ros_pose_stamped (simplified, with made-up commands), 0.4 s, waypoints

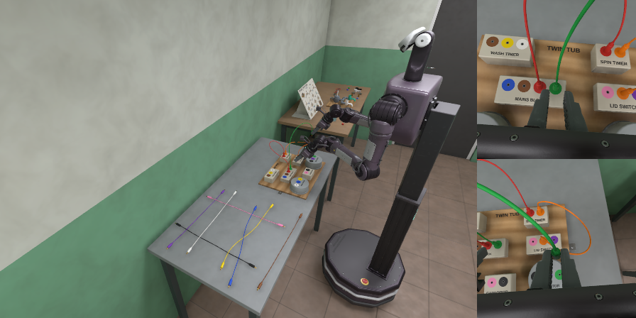R 530 -67 248, 55 11 -83, 20 -98 0, 11. L 527 128 133, 60 12 -79, 20 -98 0, 19. Base. Camera -174 1402 1095, 58 -60 -56, -74 -67 -4
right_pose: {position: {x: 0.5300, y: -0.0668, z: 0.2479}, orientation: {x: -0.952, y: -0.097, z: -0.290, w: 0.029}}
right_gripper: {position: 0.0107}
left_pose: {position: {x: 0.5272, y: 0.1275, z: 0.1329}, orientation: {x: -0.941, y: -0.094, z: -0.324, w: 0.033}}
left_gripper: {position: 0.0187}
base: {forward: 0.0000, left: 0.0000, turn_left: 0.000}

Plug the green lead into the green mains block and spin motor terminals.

right_pose: {position: {x: 0.4817, y: -0.0774, z: 0.2055}, orientation: {x: -0.943, y: -0.096, z: -0.316, w: 0.033}}
right_gripper: {position: 0.0058}
left_pose: {position: {x: 0.5255, y: 0.1333, z: 0.2267}, orientation: {x: -0.941, y: -0.094, z: -0.323, w: 0.035}}
base: {forward: 0.0000, left: 0.0002, turn_left: 0.000}
